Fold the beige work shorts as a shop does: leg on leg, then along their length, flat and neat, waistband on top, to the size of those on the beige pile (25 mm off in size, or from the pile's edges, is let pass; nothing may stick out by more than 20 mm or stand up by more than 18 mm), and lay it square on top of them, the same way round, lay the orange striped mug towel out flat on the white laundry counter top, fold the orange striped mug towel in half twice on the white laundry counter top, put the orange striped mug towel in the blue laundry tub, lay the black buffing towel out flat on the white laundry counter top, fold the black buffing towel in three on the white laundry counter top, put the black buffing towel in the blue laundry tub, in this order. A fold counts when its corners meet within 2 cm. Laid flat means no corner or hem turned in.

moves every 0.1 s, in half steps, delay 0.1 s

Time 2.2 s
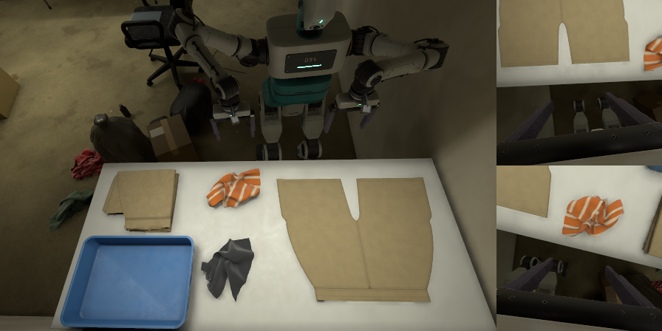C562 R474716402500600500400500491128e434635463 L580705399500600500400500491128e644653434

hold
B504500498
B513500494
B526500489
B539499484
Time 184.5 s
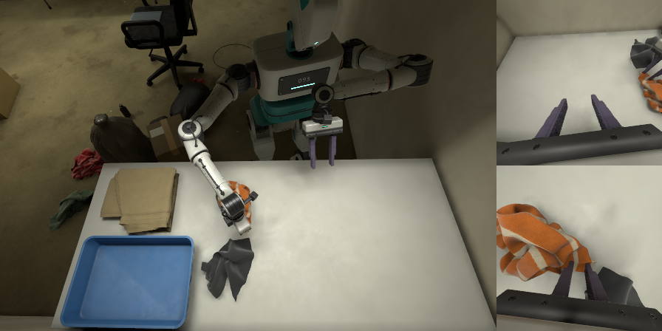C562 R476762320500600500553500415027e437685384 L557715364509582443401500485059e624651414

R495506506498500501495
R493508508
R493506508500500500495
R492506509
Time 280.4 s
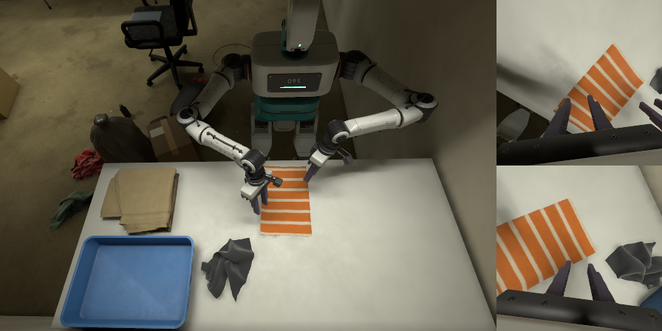C562 R498742334508597476441485421041e435684398 L549741365479597486440476424042e634675397

R502494523510472503500 L500498477512472503500
R504494525510474503500 L499498478514472502500
R505496526508474501500 L496496478512472503500
R508496527508472501503 L495496476512472503503
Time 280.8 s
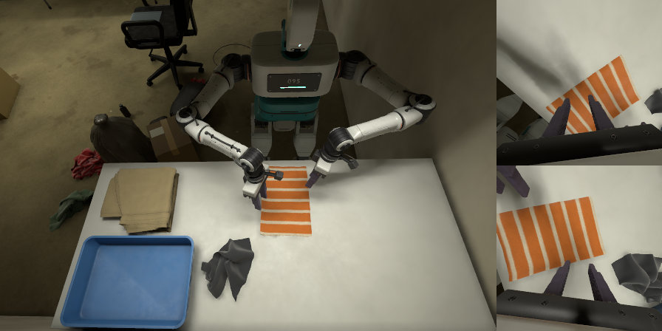C562 R499741340510598484460489409045e435684398 L549740360479597491459483411045e632675395

R506496528510472503500 L495498476512472503500
R508496527510474503500 L495500476515472504500
R509496528508474501500 L492498476514472505500
R510496527508474501500 L489498476512472503500
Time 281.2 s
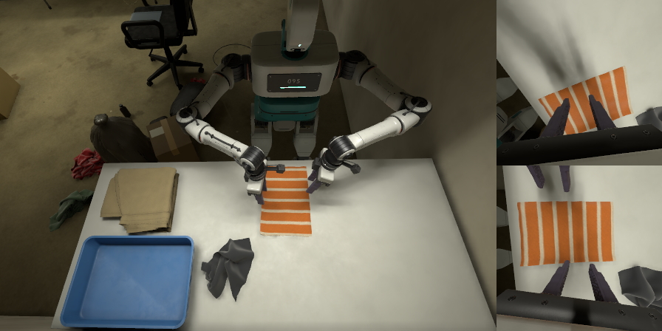C562 R500740345511599492478494403048e435684397 L548740355478597496477491403048e628676393

R508498524507478502500 L490500480510478503500
R506500515504484502503 L492500486506484501503
R503500508503492500500 L497500492503492500500
R500500503
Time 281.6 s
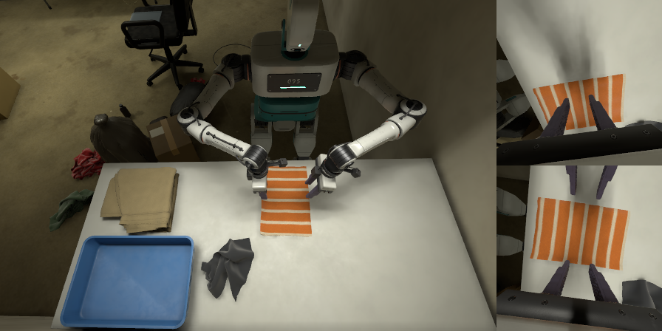C562 R502740351510599499497500400048e436684397 L545740350476597501497500400048e624677391

hold
R500500500500500500503
hold
hold
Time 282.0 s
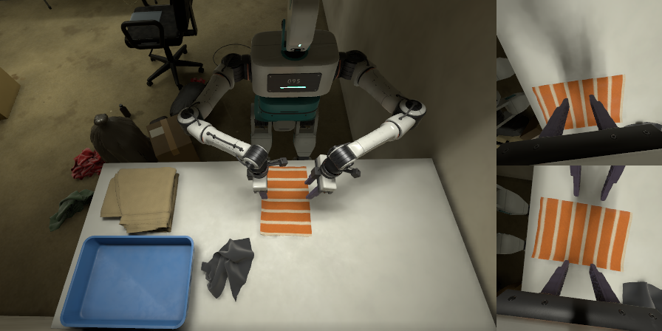C562 R502740351510599500498500400051e437684397 L545740350476597501498500400051e624677391

R502508499 L496508498
R506518498 L493516498
R509528498 L492528499
R510534497500500500503 L492534496500500500503
R508538497 L492538496
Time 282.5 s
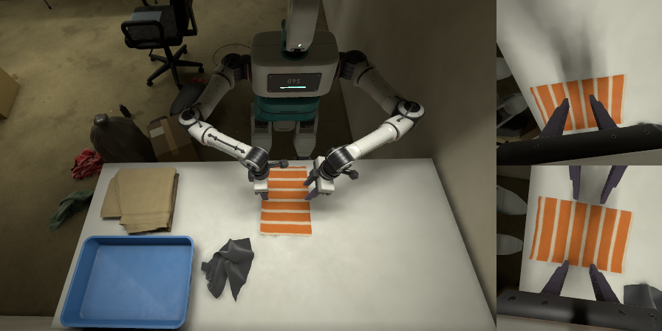C562 R503743351510599500498500400051e437685396 L544743350476597501497500400051e623678391

R506538498 L492538496
R504538499 L493536498
R503538498e498508501 L497536500
R500538500e497508502 L500538500e498512497
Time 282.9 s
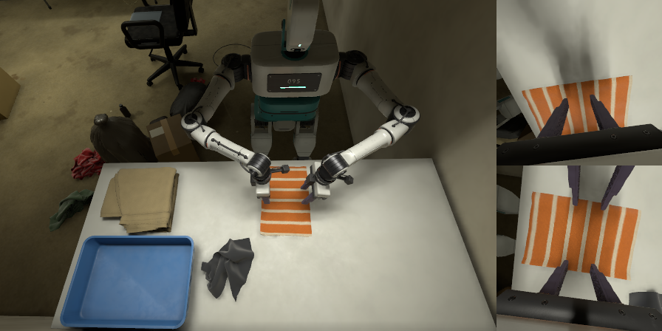C562 R505752350510599500498500400054e438690396 L542751349476597501497500400054e621682390

R497536500e500518503 L500536500
R497528500e500518503 L498528501
R496522501e497510502 L500524500
R497512500 L502512499
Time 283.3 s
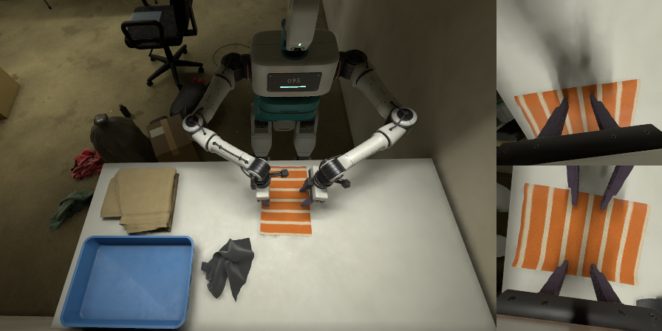C562 R504759350510599500498500400054e438693396 L542759349476597501497500400054e621685390

R500502500 L500502500
hold
hold
hold
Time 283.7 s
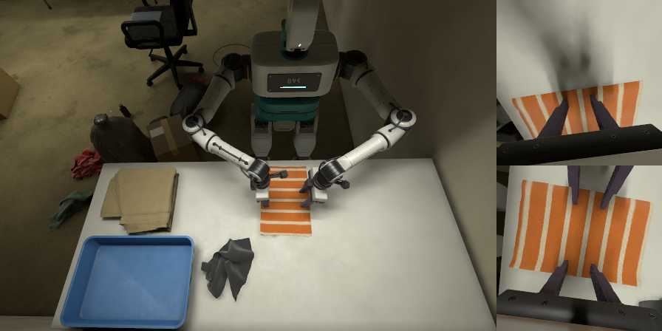C562 R504761350510599500498500400054e438693397 L542761349476597501497500400054e621686390

R500502500 L498504501
R500504500 L497506500
R500506500 L497508500
L498510501
R502506499
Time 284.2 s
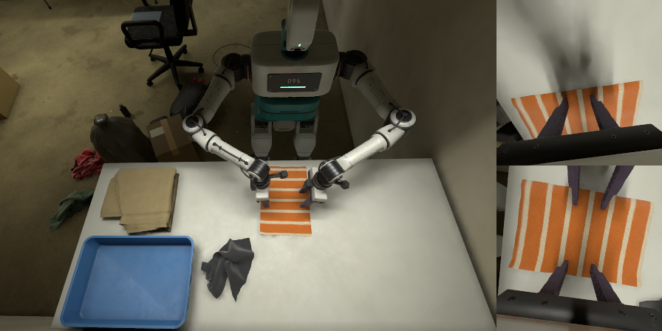C562 R504761350510599500498500400054e438693397 L542761349476597501497500400054e621686389

R502508499
hold
R500508500 L498508501
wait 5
R500508500500500500490 L498508501500500500490
L498510501500500500490
L500508500503500500490
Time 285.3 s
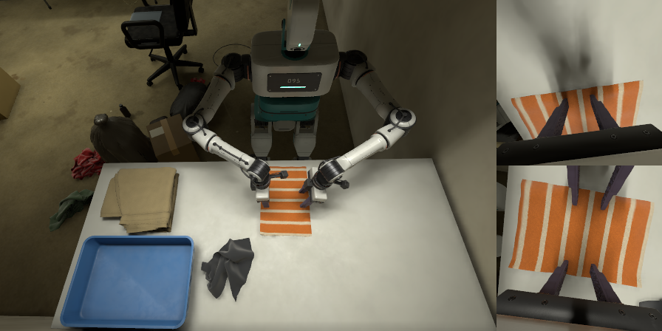C562 R504761350510599500498500400054e438693397 L542761349476597500497500400054e621686389

hold
L500510500500500500500
R500506500
R500506500500500500490 L500508503502500499490
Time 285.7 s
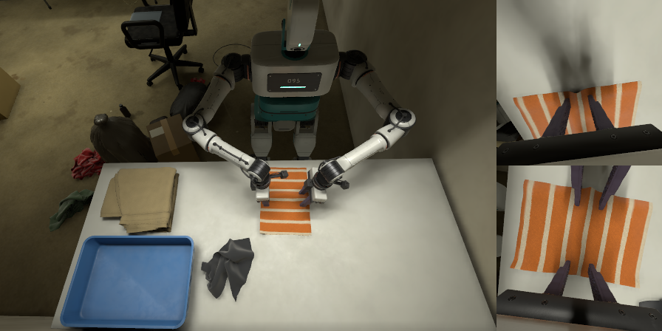C562 R504761350510599500498500400044e438693397 L542761349476597500497500400044e621686389

R500508500500500500490 L498508501502500499490
L500508500
hold
R500508500502500499490 L500510500500500500490
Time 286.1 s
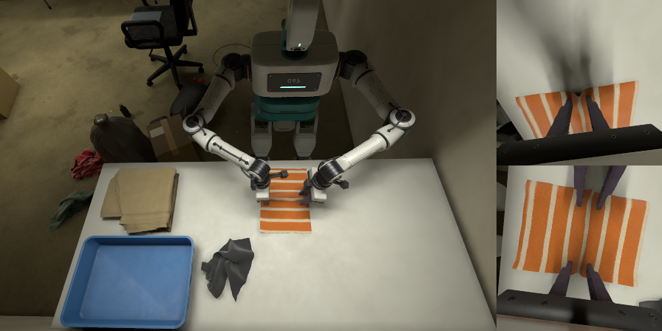C562 R504761350510599500498500400034e438693397 L542761349476597501497500400034e620686389

R500508500502500499490 L500510500500500500490
hold
hold
R500508500500500500492 L502508499503500500492
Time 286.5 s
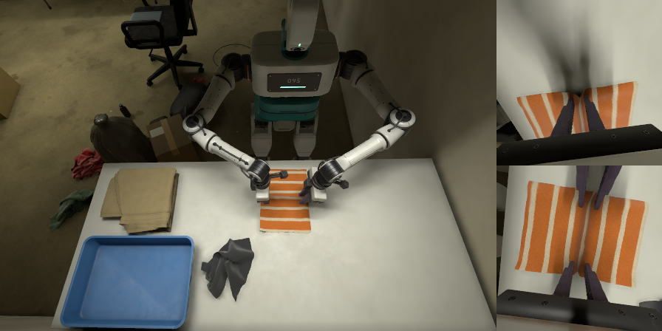C562 R504761350511599500498500400025e438693397 L542761349476597500497500400025e620686389

hold
R500510500500500500491 L500510500500500500500
hold
R500508500
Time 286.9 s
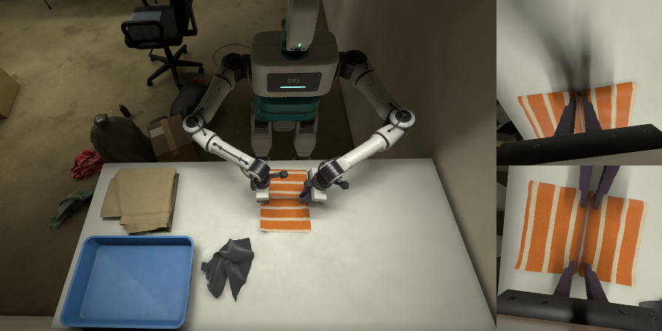C562 R504761350510599499498500400025e438693397 L542761349475597501497500400017e620686389

R499502498 L499502498500500500500
hold
hold
hold
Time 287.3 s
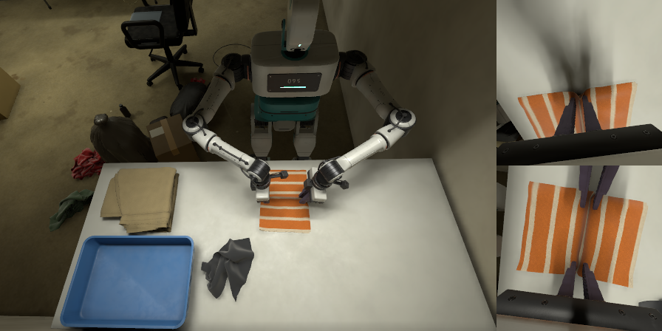C562 R504761350510599500498500400016e438693397 L542761349475597500497500400017e620686389

R500502500500500500503
hold
R500504500 L500504500500500500497
L500506500500500500509
R502506499
R502506499500500500496 L500508500
R500506500
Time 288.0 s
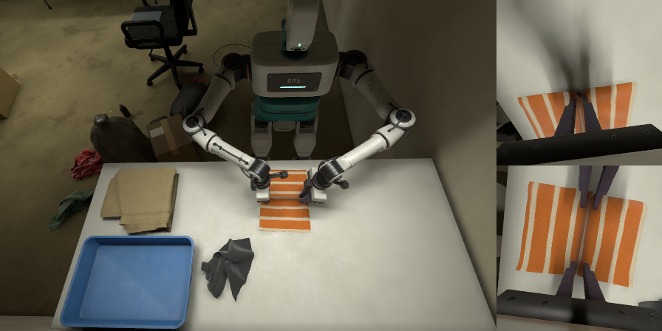C562 R504761350510599499498500400019e438693397 L542761349475597500497500400016e620686389

R500508500 L500508500500500500490
hold
hold
L500510500502500499511
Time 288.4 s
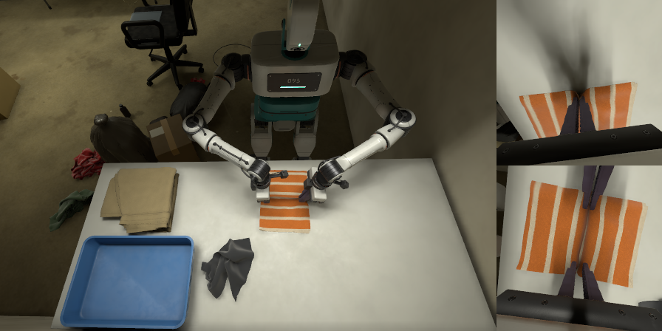C562 R504761350510599499498499400015e438693397 L541761349475597500497499400004e621686389

R500506500
hold
L502508499
R500508500
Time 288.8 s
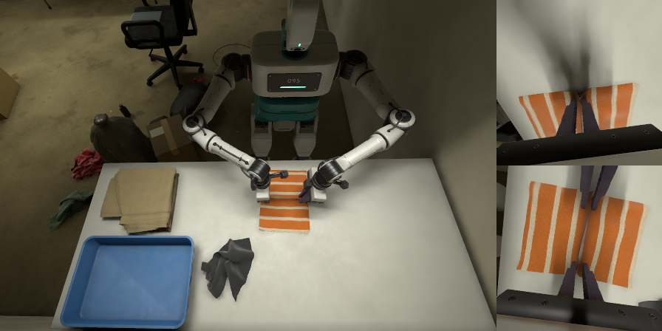C562 R504761350510599499498499400015e438693397 L541761349475597500497500400015e620686389

R500508500500500500494 L500510500500500500494
R500506500
R500506500502500499494 L502508499500500500493
hold
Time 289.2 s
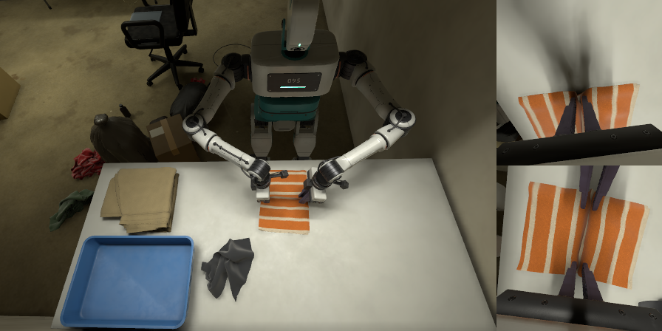C562 R504761350510599499498499400009e438693397 L541761349475597500497499400015e620686389

hold
R499508498 L501510502502500499500
R499508498500500500491 L501508502502500499493
hold
hold
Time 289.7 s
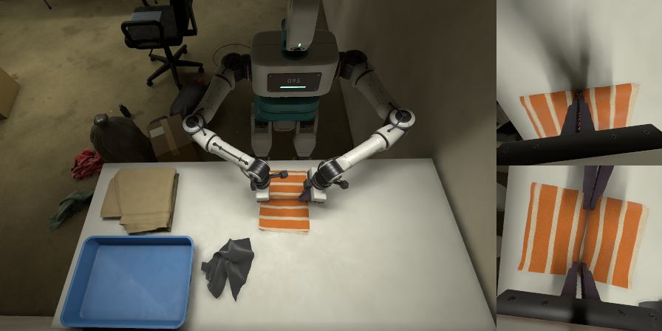C562 R504761350511599499498500400009e438694397 L541761349475597500497500400003e620686389

R500506500 L502510499
hold
hold
L502508499
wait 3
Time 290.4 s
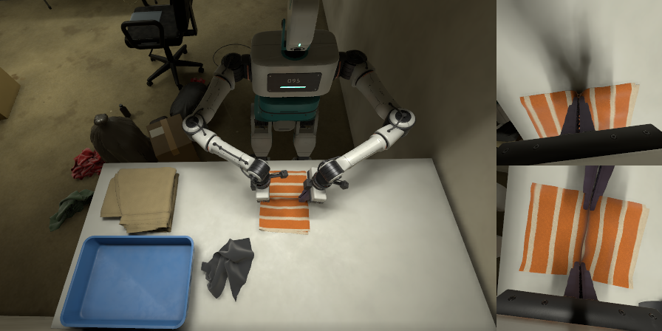C562 R505761350511599499498499400002e438694397 L541761349475597500497500400003e620686389

R499498498 L503498500
R499488498501500502500 L503488500
R499472498 L503474500
R499460498 L501460502
R499456498498502501500 L500456500499500498500
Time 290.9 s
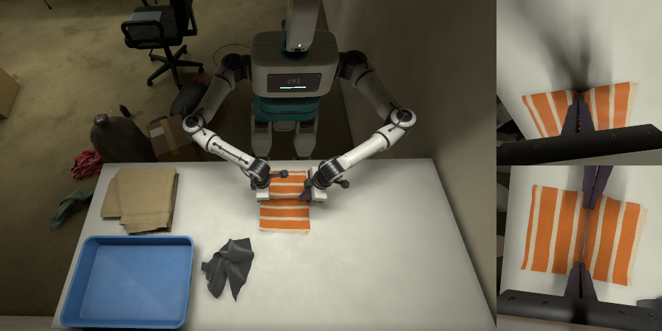C562 R504758350510599500498500400002e438692396 L542758349475597501498500400003e621685389

R499458498496502501500 L500458497496500498500
R500458497496500501500 L500458497494500499500
R499458496496498501500 L502456496496500501500
R499458496496500501500 L501458494496500501500
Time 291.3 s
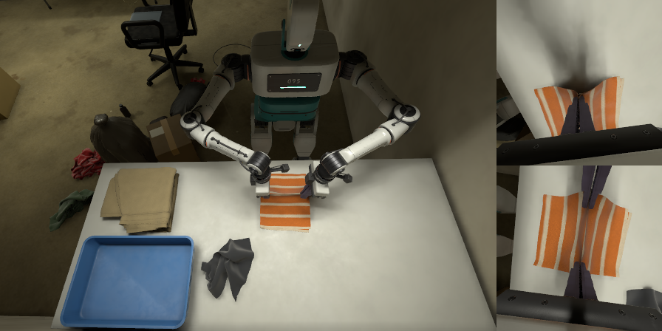C562 R504749349510599497497497400002e438688396 L542748348476597498498497400003e621680390

R499458496494500499500 L501460494494500499500
R500458493493500500500 L500458493493500500500
R498460491493500500500 L500458493493502500500
R500460487493500500500e497476502 L500460490492502499500
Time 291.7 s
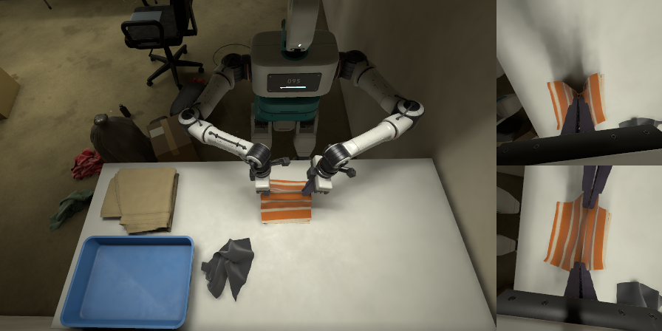C562 R504739348510599492497493400002e437684396 L542739347476597493498493400003e622676391

R499460486493500500500e500474503 L499460486492500499500
R500460483490500500500 L500460483492500499500e498480504
R501460482490500500500 L500462483493500500500
R500458480491500502500 L499458478490500500500
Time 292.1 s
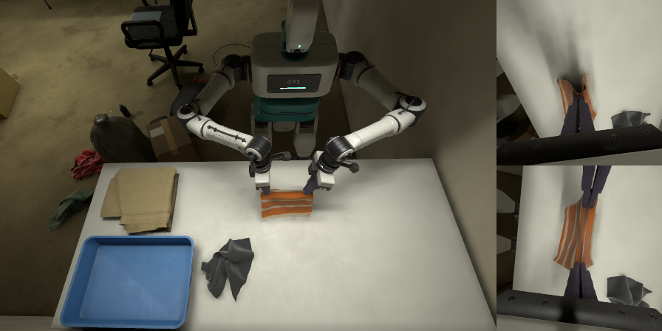C562 R504732346510599487497487401002e437679397 L542731345476596488497487401003e622672391

R499464478491500502500 L499466478490500500500
R500470480493500500500 L500470480493500500500
R499478486494500499500 L502478486496500501500
R500490493 L501488492497500500500
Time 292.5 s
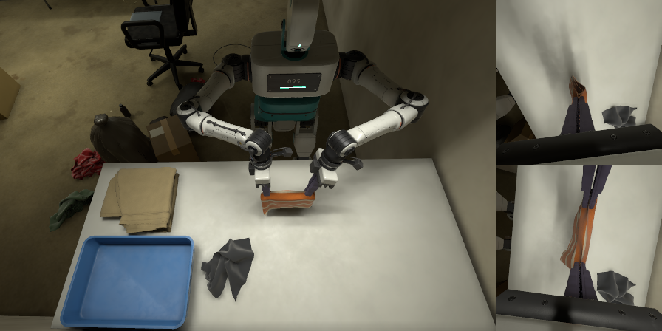C562 R504722341509598480497481402002e439674396 L541722340476595482497481402003e621668392

hold
hold
hold
hold
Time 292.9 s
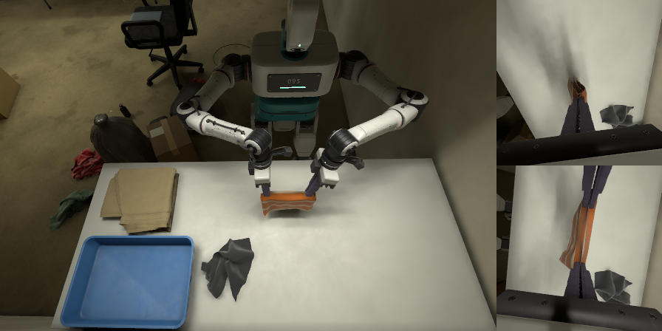C562 R504721340510597479497479402002e439674396 L542720339476595481497479402003e621667392

R500500500
hold
hold
hold
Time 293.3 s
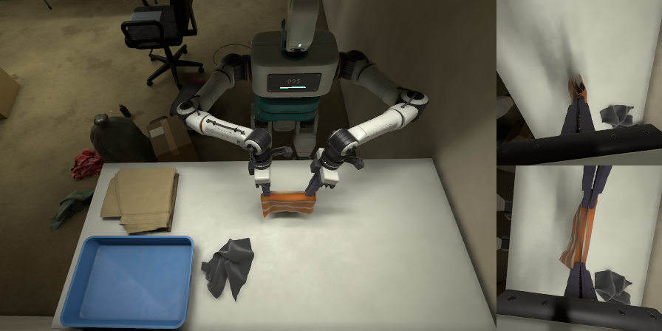C562 R504721340510597479497479402002e439674396 L542720339476595481497479402003e621667392

hold
hold
hold
hold
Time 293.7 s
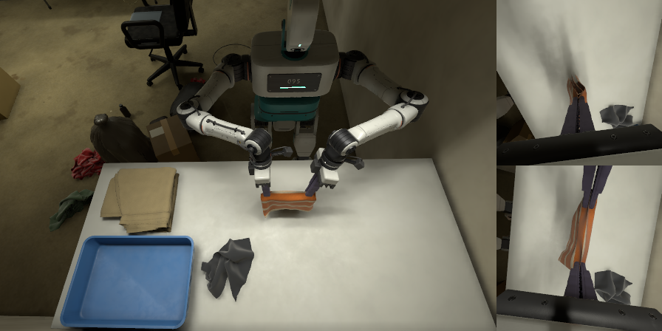C562 R504721340510597479497479402002e439674396 L542720339476595481497479402003e621667392

hold
hold
hold
hold
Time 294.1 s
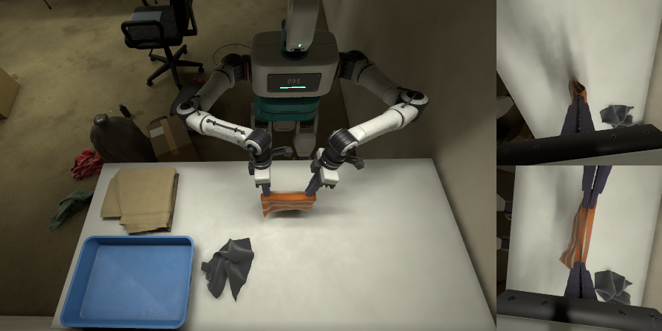C562 R504721340510597479497479402002e439674396 L542720339476595481497479402003e621667392

hold
hold
hold
hold
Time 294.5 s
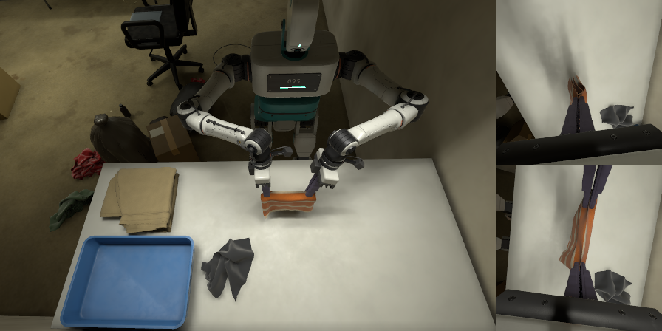C562 R504721340510597479497479402002e439674396 L542720339476595481497479402003e621667392

hold
hold
hold
hold
